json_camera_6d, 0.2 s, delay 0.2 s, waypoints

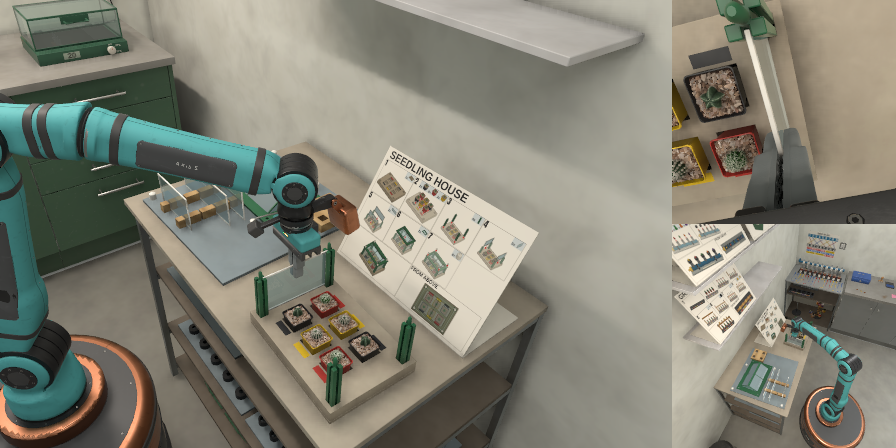R -84 98 1119, -4 80 59, -59 -50 64, 2. Base. Camera 865, 4 -80 -60
{"arm": {"position": [-0.084, 0.098, 1.119], "rotation": [-0.810, 0.325, -0.489, -0.586, -0.499, 0.639], "gripper": 0.002}, "base": [0.000, 0.000, 0.000]}

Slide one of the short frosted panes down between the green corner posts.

{"arm": {"position": [-0.084, 0.099, 1.119], "rotation": [-0.815, 0.318, -0.485, -0.578, -0.509, 0.637], "gripper": 0.030}, "base": [0.000, 0.000, 0.000]}
